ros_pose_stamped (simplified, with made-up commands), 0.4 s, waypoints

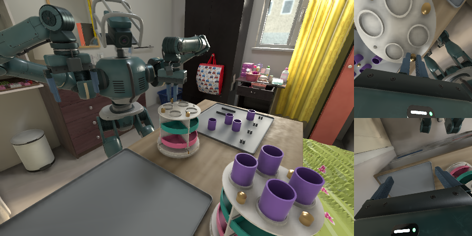R 370 -261 1068, 0 0 -100, -26 96 0, 110. L 426 75 1000, 0 0 -100, -81 -58 0, 15. Base. Camera 970 -287 1240, -72 52 -46, 57 82 2
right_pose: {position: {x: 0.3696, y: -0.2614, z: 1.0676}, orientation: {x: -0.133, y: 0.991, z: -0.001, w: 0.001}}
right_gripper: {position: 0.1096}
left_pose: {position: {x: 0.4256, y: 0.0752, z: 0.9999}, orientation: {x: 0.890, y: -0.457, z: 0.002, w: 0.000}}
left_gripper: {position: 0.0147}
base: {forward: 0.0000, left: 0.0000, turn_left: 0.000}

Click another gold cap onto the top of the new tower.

right_pose: {position: {x: 0.3697, y: -0.2615, z: 1.0676}, orientation: {x: -0.133, y: 0.991, z: -0.001, w: 0.001}}
left_pose: {position: {x: 0.4256, y: 0.0752, z: 0.9939}, orientation: {x: 0.890, y: -0.457, z: 0.002, w: 0.000}}
left_gripper: {position: 0.0000}
base: {forward: 0.0000, left: -0.0002, turn_left: 0.000}
